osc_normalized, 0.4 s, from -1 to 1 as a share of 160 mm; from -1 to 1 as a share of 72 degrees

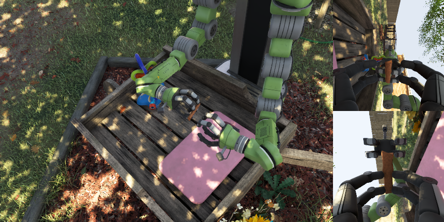R 514 137 636, -24 97 -6, 2 -5 -100, 14, tips 18 -16 130, 18 15 129, -18 14 129, -18 -14 129. L 568 196 638, 22 -98 -3, 1 -3 100, 46, tips 18 31 131, 18 -31 130, -18 -31 130, -18 31 130. Camera 968 573 1420, -36 -52 -78, -73 68 -11

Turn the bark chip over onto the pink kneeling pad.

[-0.016, 0.020, 0.021, 0.028, 0.013, -0.011, 1.00, 0.000, 0.000, 0.000, 0.000, 0.000, 0.000, 0.000, 0.000, 0.000, 0.000, 0.000, 0.000, 0.067, -0.253, -0.001, 0.008, -0.005, 0.005, 0.26, 0.000, 0.000, 0.000, 0.000, 0.000, 0.000, 0.000, 0.000, 0.000, 0.000, 0.000, 0.000]
